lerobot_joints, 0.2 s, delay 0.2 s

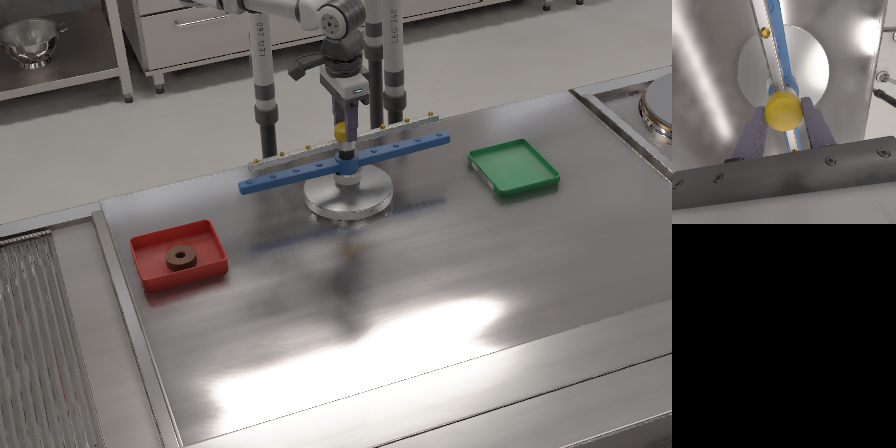R joints 60 109 -82 106 -69 93 120, 704 -35 147, -1 -1 -100, -96 -29 1, 39. Torso joints 637. Camera 2325 -223 1152, -80 8 -60, 13 99 -4
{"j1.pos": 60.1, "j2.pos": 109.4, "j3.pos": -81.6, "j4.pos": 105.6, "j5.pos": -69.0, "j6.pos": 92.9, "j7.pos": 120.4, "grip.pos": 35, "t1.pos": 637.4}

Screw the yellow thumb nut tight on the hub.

{"j1.pos": 60.5, "j2.pos": 111.8, "j3.pos": -83.5, "j4.pos": 105.6, "j5.pos": -67.1, "j6.pos": 90.5, "j7.pos": 142.8, "grip.pos": 23, "t1.pos": 637.1}
